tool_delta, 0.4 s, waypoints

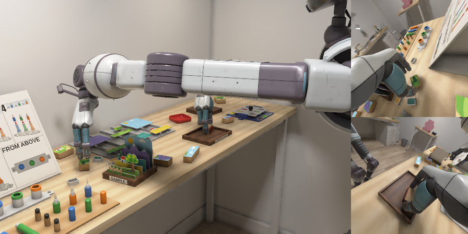R 136 540 1582, 16 99 -6, -33 0 -95, 28, tips 21 24 153, 22 90 155, 9 54 86. L -312 500 1236, 0 100 0, -14 0 99, 59, tips 21 -19 153, 30 -98 155, 6 -98 154. Base. Camera 571, 0 30 95, 100 0 0

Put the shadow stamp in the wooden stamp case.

R501500496500500500485t501513498i502487498m500500494 L500500500500500500501t500501500i500500500m500500500 B500500500
